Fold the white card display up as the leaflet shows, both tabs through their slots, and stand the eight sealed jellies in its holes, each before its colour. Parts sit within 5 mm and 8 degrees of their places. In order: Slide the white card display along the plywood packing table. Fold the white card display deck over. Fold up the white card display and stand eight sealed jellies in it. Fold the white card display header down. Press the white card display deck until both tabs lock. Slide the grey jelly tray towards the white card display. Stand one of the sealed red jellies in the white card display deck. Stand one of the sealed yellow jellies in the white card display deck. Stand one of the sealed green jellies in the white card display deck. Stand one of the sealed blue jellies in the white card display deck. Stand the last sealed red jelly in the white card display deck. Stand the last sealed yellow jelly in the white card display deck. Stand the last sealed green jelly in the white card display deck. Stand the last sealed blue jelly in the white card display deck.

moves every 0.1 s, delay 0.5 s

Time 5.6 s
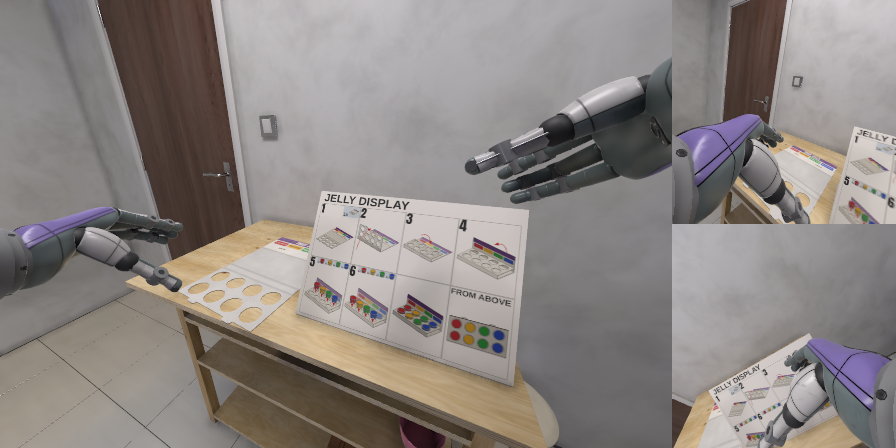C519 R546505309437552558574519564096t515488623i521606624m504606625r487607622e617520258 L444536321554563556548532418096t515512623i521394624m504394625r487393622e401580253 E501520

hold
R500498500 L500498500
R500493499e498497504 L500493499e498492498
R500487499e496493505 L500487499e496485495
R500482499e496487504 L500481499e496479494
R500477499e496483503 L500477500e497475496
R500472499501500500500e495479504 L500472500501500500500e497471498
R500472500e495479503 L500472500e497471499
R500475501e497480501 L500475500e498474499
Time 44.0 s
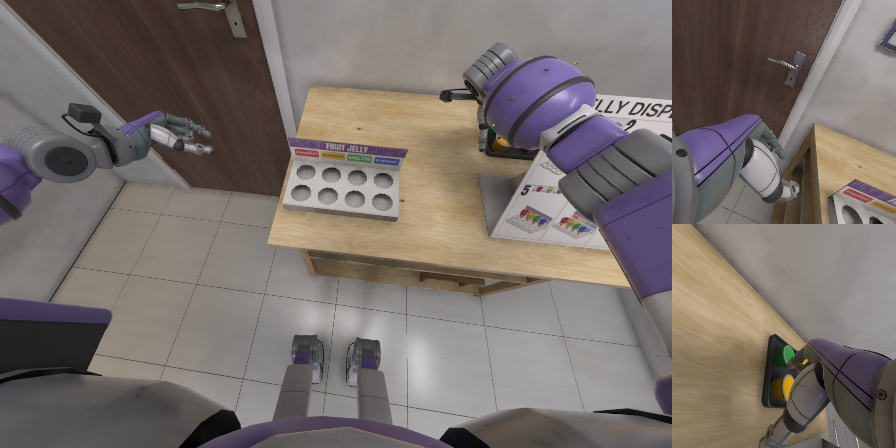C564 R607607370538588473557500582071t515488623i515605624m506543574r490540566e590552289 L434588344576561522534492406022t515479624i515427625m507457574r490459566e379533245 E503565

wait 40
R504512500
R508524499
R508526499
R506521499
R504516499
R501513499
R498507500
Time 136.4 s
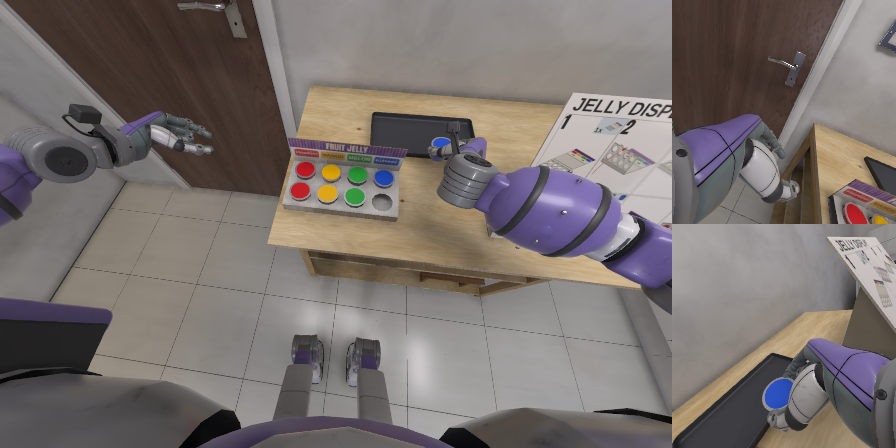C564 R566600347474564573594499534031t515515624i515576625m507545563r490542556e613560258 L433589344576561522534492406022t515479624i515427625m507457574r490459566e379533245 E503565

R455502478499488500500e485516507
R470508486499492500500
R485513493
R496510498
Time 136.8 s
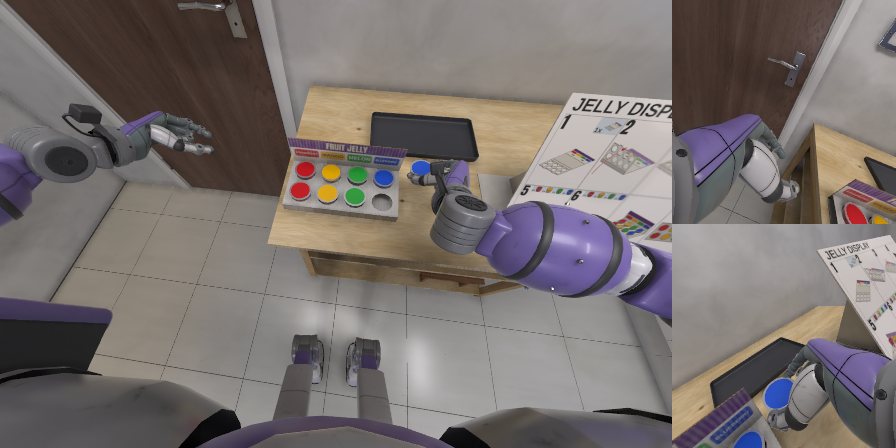C564 R549601330462565566586499551031t515515624i515576625m507545563r490542556e613564255 L433589344576561522534492406022t515479624i515427625m507457574r490459566e379533245 E503565

hold
hold
hold
R501507501
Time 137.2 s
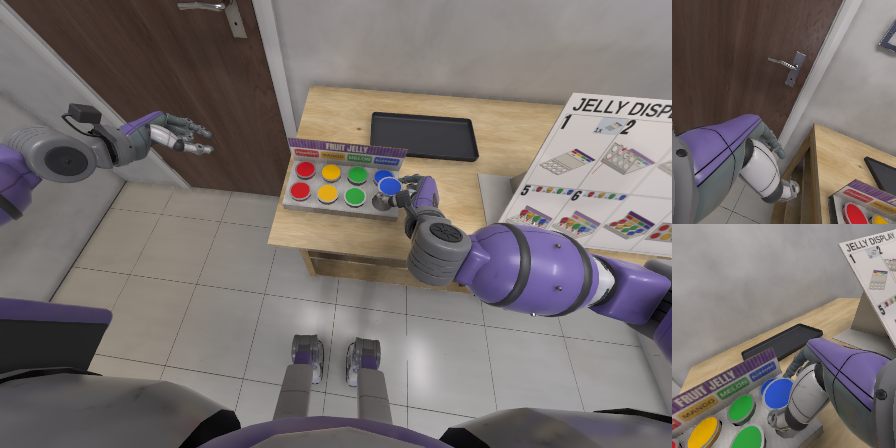C564 R534603322453566559578500562031t515515624i515576625m507545563r490542556e608569257 L433589344576561522534492406022t515479624i515427625m507457574r490459566e379533245 E503565

R502514502
R501518502
R501517502
R501514501
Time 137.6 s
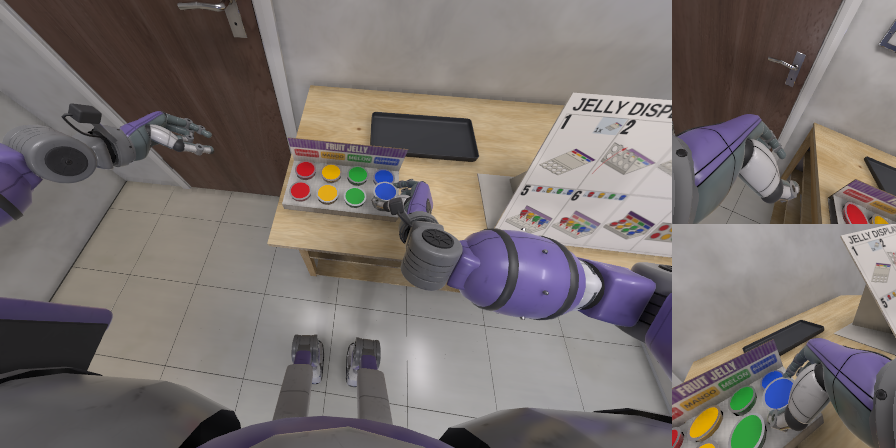C564 R533605321453566559578500563031t515515624i515576625m507545563r490542556e607570256 L433589344576561522534492406022t515479624i515427625m507457574r490459566e379533245 E503565

R501511500t501509499i501491499r500501500
Rt500503500i500497500r500501500
Rt500499500i500501500r500499500
Rt499499500i500501500r500499500
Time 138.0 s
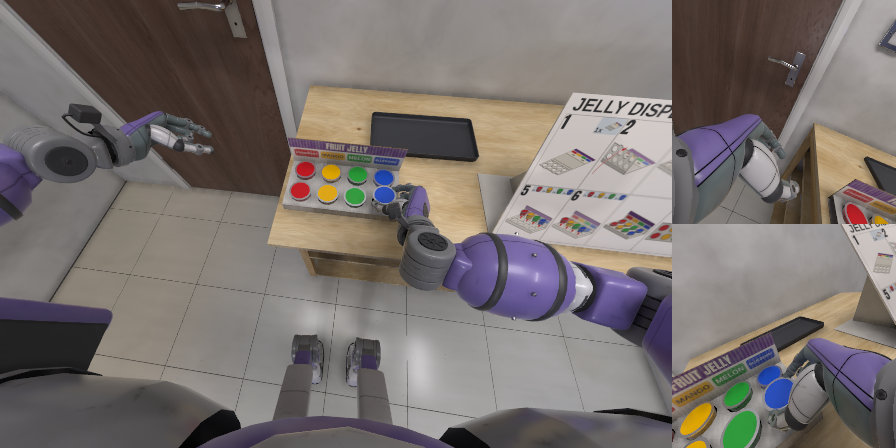C564 R534611322453566559578500563031t515515624i515576625m507545563r490542556e606571255 L433589344576561522534492406022t515479624i515427625m507457574r490459566e379533245 E503565

Rt499498500i500502500
Rt499498500i500502500
Rt499495500i500506500m500500502r500500502
Rm500499505r500499505
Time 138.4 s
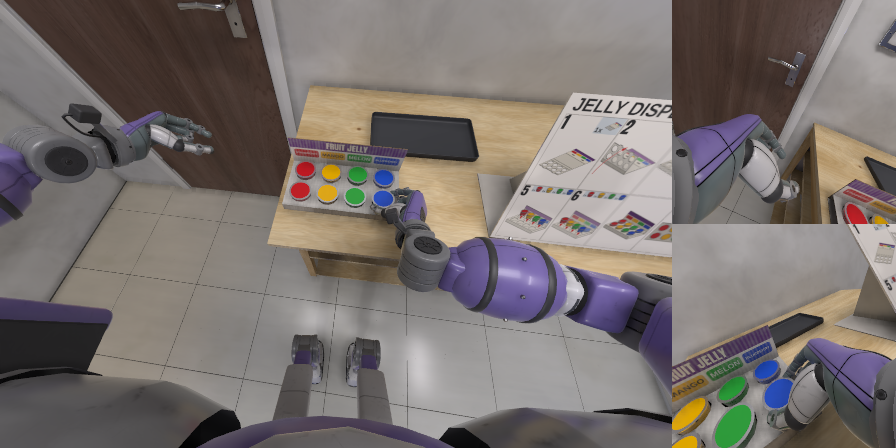C564 R534614322453566559578500563032t515514624i514577625m507545563r490543556e606572254 L433589344576561522534492406022t515479624i515427625m507457574r490459566e379533245 E503565

Rt499495500m500500506r500499506
Rm500500506r500499506
Rm500500506r500499505
R499499499
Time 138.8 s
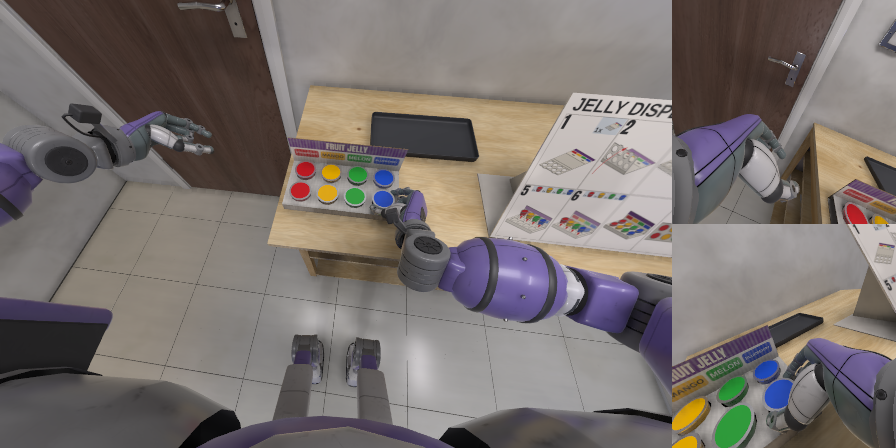C564 R534614322453566559578500563036t515512624i514580625m507545563r490542556e606572254 L433589344576561522534492406022t515479624i515427625m507457574r490459566e379533245 E503565

R499498499t499496500i500503500r500500502e500498504
Rt500497500m500500501
Rt501500500
hold
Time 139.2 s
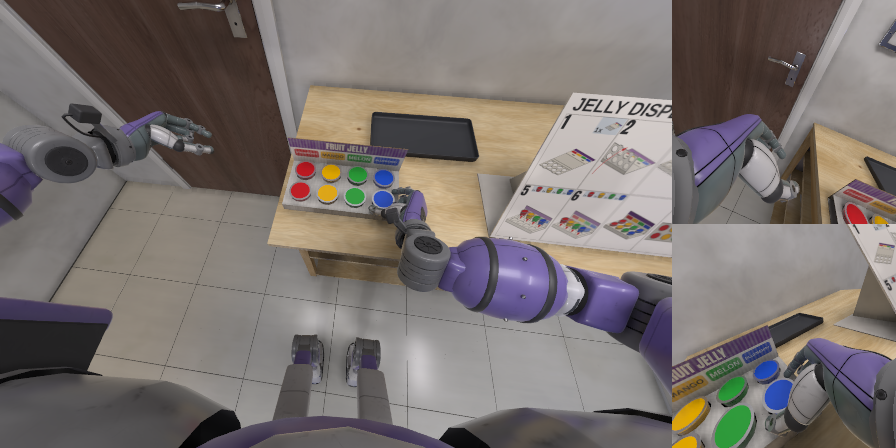C564 R534614322453566559578500563041t515508624i514584625m507544571r490541564e606572254 L433589344576561522534492406022t515479624i515427625m507457574r490459566e379533245 E503565

Rt500502500
Ri501500500
hold
R500497499
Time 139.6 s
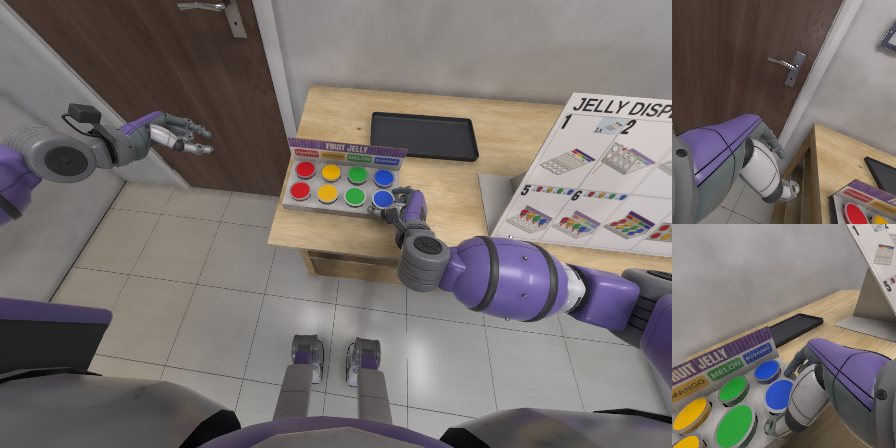C564 R534613322453566559578500563043t515507624i515587625m507544574r490540566e606572255 L433588344576561522534492406022t515479624i515427625m507457574r490459566e379533245 E503565

R502484497
R505470496
R505462502498497497500
R503458512497494494500e509477516
R498462526495490491500e504474527
R495468537494487489500e499474532
R492474544493486487500e494476534
R492481544493486487500e490478533
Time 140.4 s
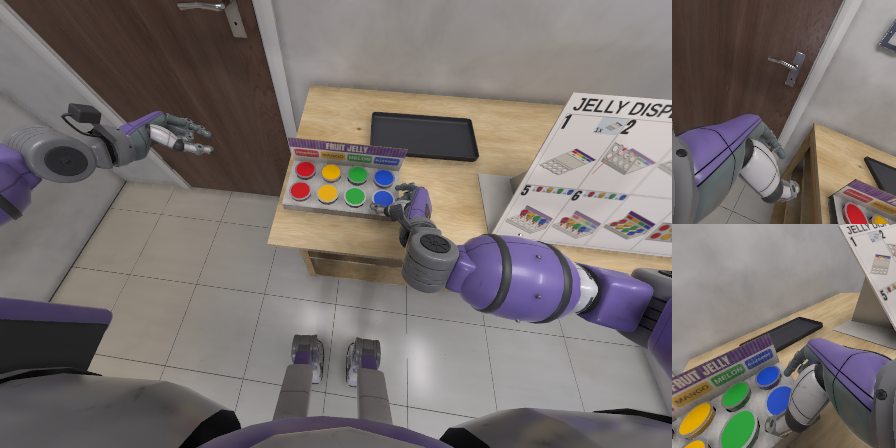C564 R535605321453566558578500563043t515507624i515586625m507544574r490540566e609568256 L433588344576561522534492406022t515479624i515427625m507457574r490459566e379533245 E503565

R492488543493486488500e488480530
R492494542493486488500e485483528
R492497543494486488500e482484528
R492504543494486487500e479487527
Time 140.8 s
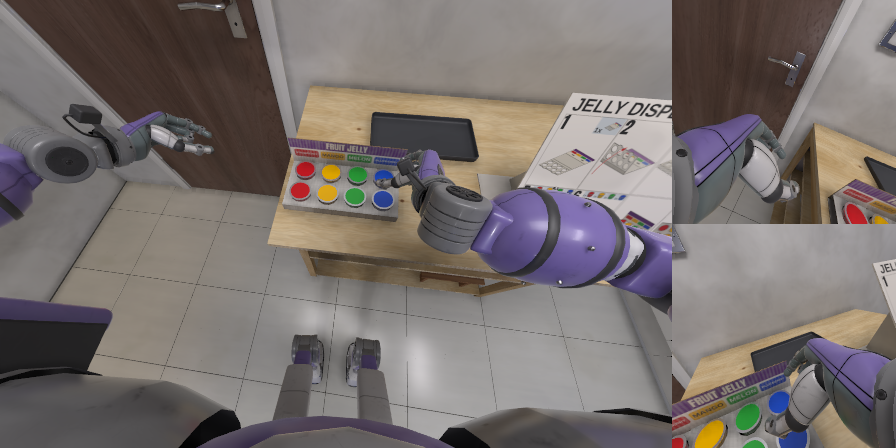C564 R534591332455577546567495574043t515507624i515586625m507544574r490540566e609558268 L433589344576561522534492406022t515479624i515427625m507457574r490459566e379533245 E503565

R492512543493487487500e475490526
R491519542493487488500e470493525
R491529542494487488500e466497524
R491537543494486487500
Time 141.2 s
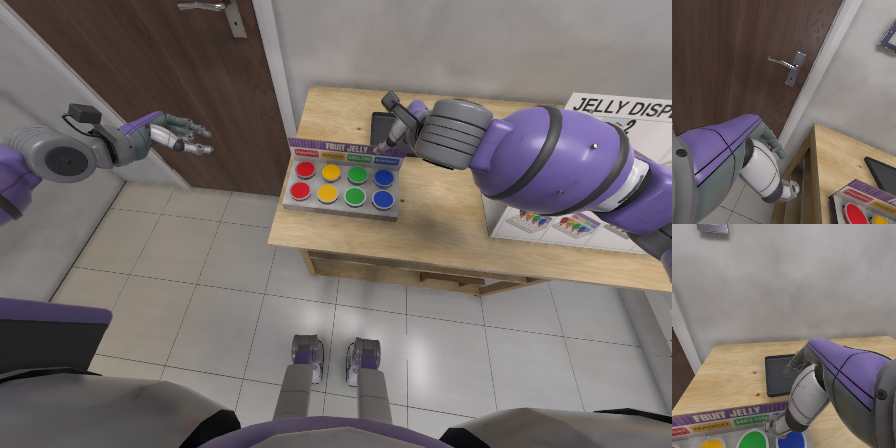C564 R531587350462588529549493587043t515507624i515586625m507544574r490540566e603550280 L433589344576561522534492406022t515479624i515427625m507457574r490459566e379533245 E503565

R492542543494486487500
R492540539494487488500
R495527525497492492500
R498511509
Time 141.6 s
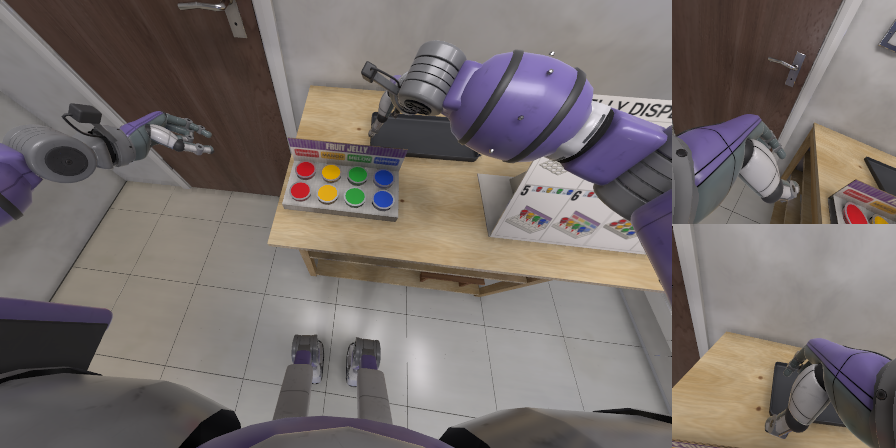C564 R528592367474596513530495595043t515507624i515586625m507544574r490540566e591547291 L433589344576561522534492406022t515479624i515427625m507457574r490459566e379533245 E503565

hold
hold
hold
hold
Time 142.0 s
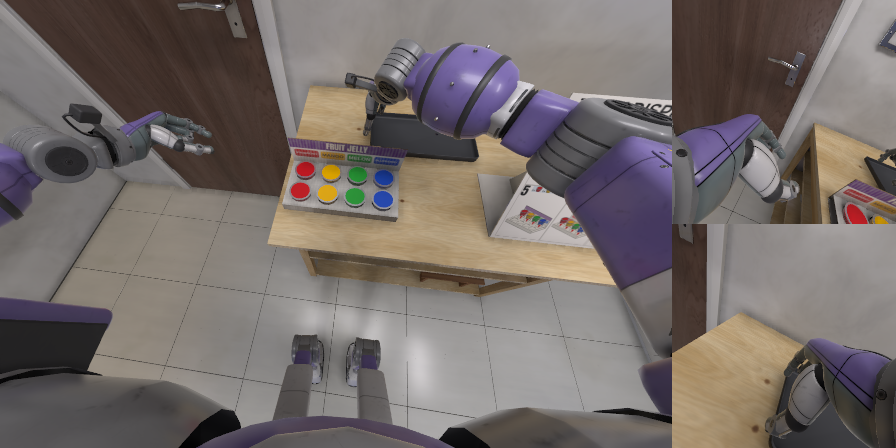C564 R525608383490599500511501599043t515507624i515586625m507544574r490540566e572548299 L433589344576562522534492406022t515479624i515427625m507457574r490459566e379533245 E503565

hold
R501501500
hold
R500501500
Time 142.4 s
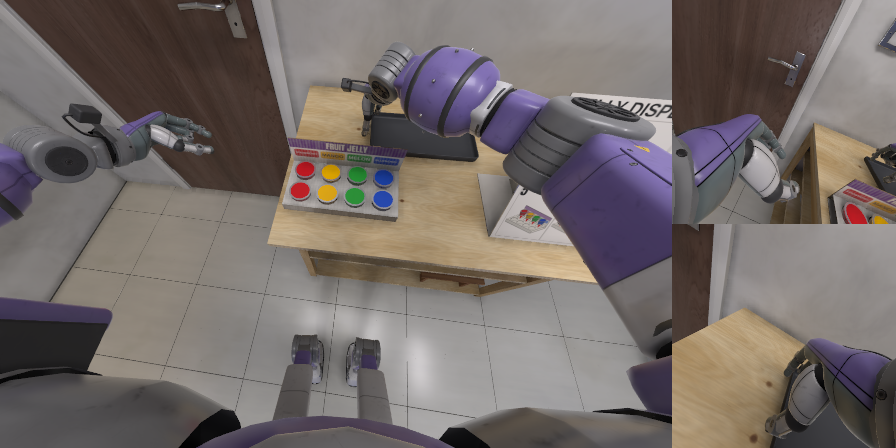C564 R525609384491600501510500599043t515507624i515586625m507544574r490540566e572548299 L433589344576561522534492406022t515479624i515427625m507457574r490459566e379533245 E503565

hold
hold
R502512500
R505524500
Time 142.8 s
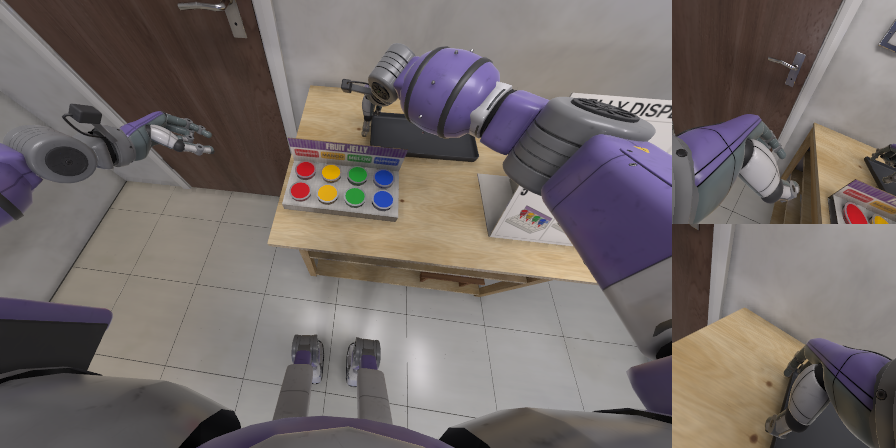C564 R525609384491600501511500599043t515507624i515586625m507544574r490540566e572548299 L433589344576561522534492406022t515479624i515427625m507457574r490459566e379533245 E503565

R508528499
R510521499
R515512499500500498500
R522504499499500496500e510496499
R530500499499500492500
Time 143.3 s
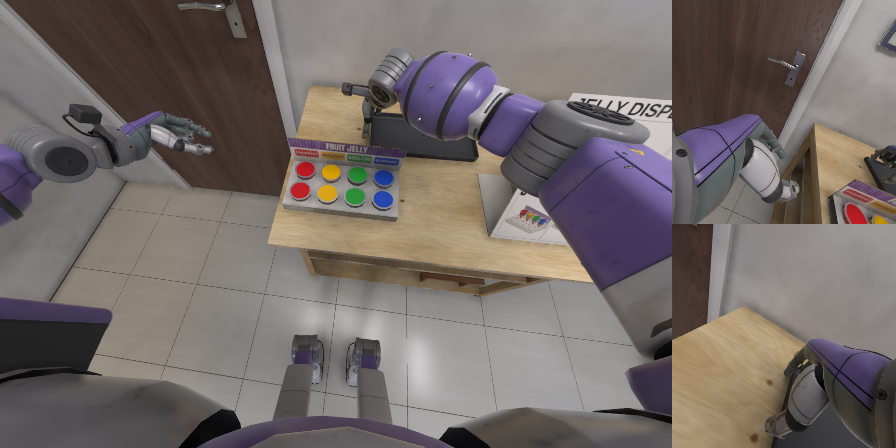C564 R526614384491600501511500599043t515507624i515586625m507544574r490540566e571551298 L433589344576561522534492406022t515479624i515427625m507457574r490459566e379533245 E503565

R536499499499500489500
R538500498498501487500
R539501498498501487500
R538500499498500487500
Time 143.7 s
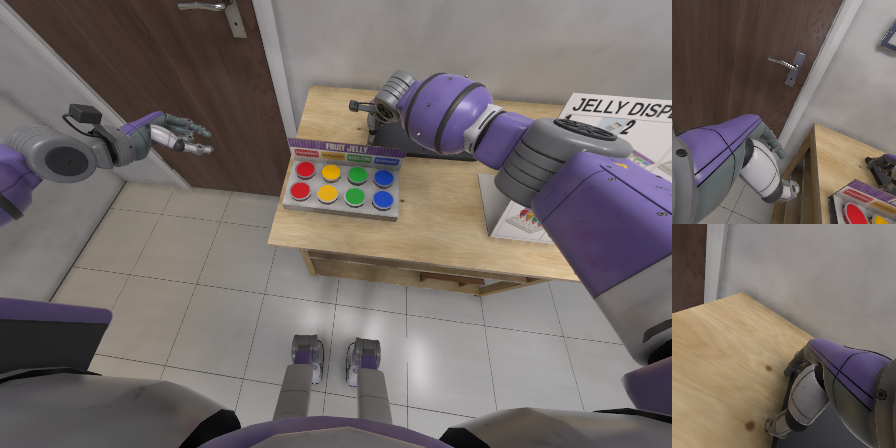C564 R532620383494600501511500599043t515507624i515586625m507544574r490540566e572552297 L433589344576561522534492406022t515479624i515427625m507457574r490459566e379533245 E503565

R539500499499500487500
R538500499499500487500e508494499
R540501499498500487500e507494500
R539501499498500487500e505496499
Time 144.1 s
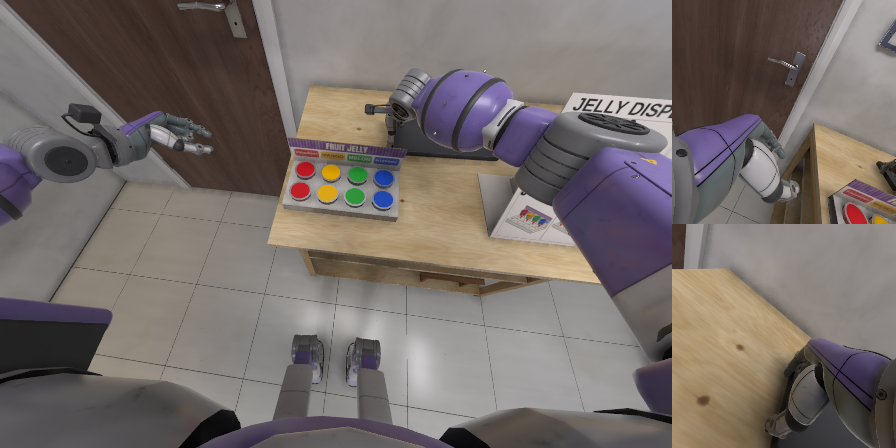C564 R548620383510599498511500599043t515507624i515586625m507544574r490540566e577550296 L433588344576561522534492406022t515479624i515427625m507457574r490459566e379533245 E503565

R538502499499501487500e504498499
R539501499499501487500
R539501499498500487500
R538501498498500487500
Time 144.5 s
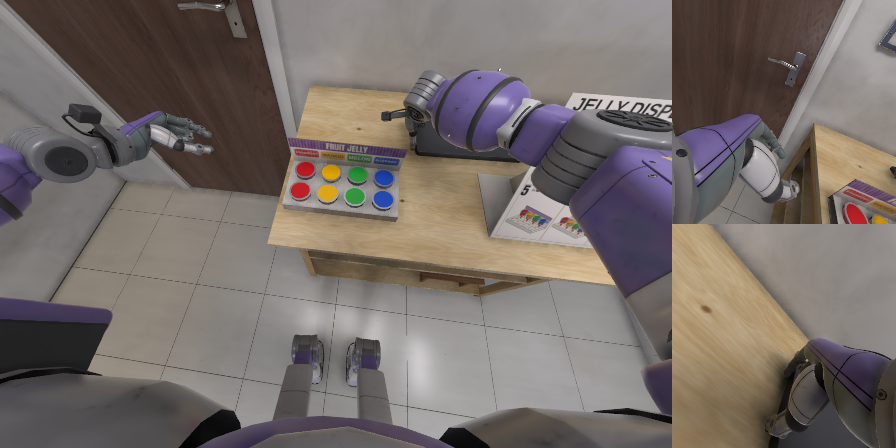C564 R565620382529596496511500599043t515507624i515586625m507544574r490540566e581548296 L433589344576561522534492406022t515479624i515427625m507457574r490459566e379533245 E503565

R539502498499500487500
R539502499499500487500
R538501499498500487500
R536501499498500488500
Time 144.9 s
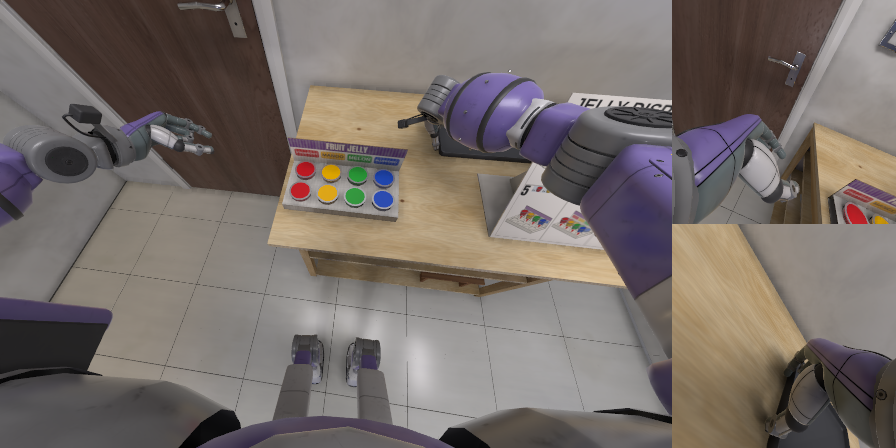C564 R582620382546589494512500599043t515507624i515587625m507544574r490540566e583548295 L433589344576561522534492406022t515479624i515427625m507457574r490459566e379533245 E503565

R533501499499500490500
R525501498500500494500
R517500498
R508500499
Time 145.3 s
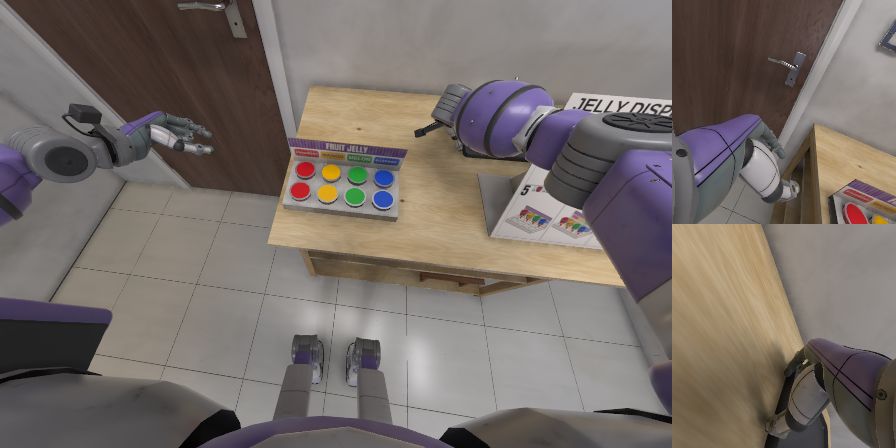C564 R599621381561579492512501599043t515507624i515587625m507544574r490540566e583549294 L433589344576561522534492406022t515479624i515427625m507457574r490459566e379533245 E503565

hold
hold
hold
hold
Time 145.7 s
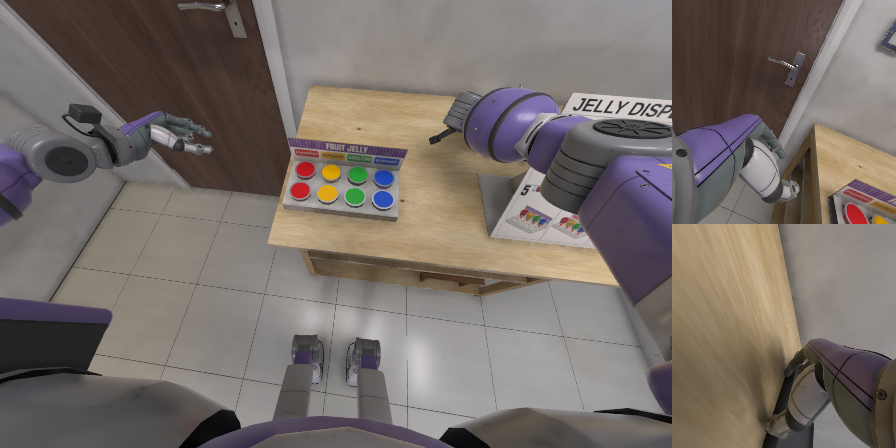C564 R610621380569572492512500599043t515507624i515587625m507544574r490540566e583550294 L433589344576561522534492406022t515479624i515427625m507457574r490459566e379533245 E503565

hold
R501499500
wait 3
R485487500504503505500e509488501
R472475500507506510500t500497500i499503500
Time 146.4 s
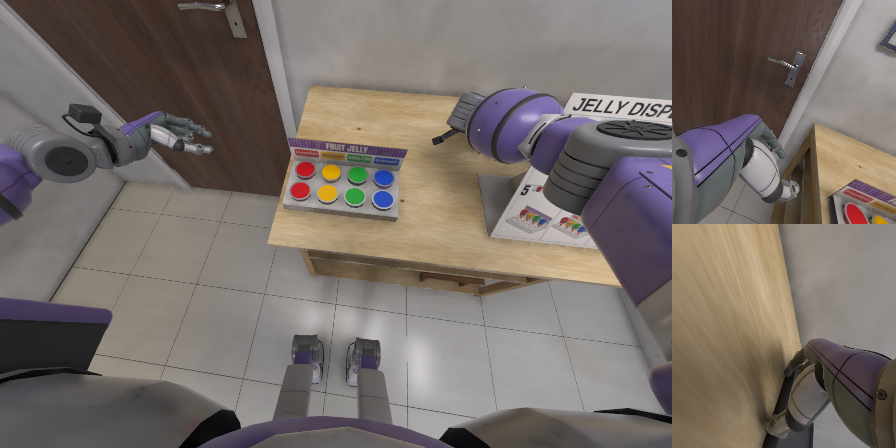C564 R611620380569572492512500599043t515507624i515587625m507544574r490540566e584550293 L433589344576561522534492406022t515479624i515427625m507457574r490459566e379533245 E503565

R469471496509508512500t500491500i499508500
R474476491510508513500t500486500i500511500
R482482487510508513500i500510500
R486485484510508514500i500507500
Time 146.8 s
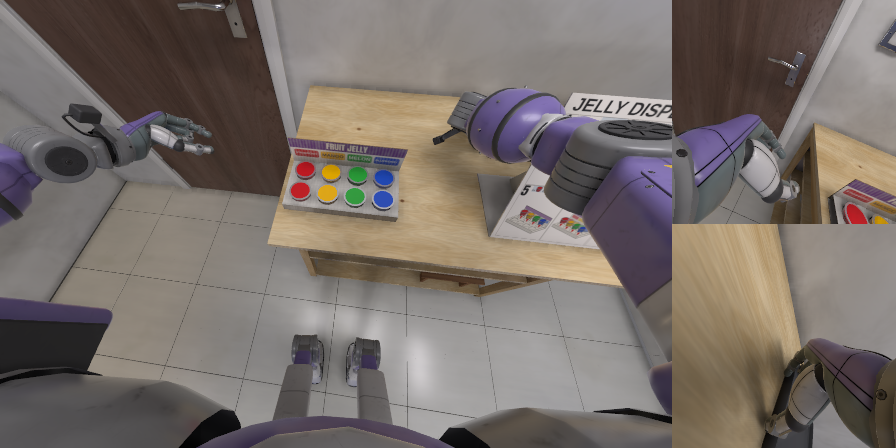C564 R609619380567574492514499599043t515507624i515587625m507544574r490540566e585549293 L433589344576561522534492406022t515479624i515427625m507457574r490459566e379533245 E503565

R488488483509508514500
R488488482509508514500
R488488482509509513500
R488488482509509513500
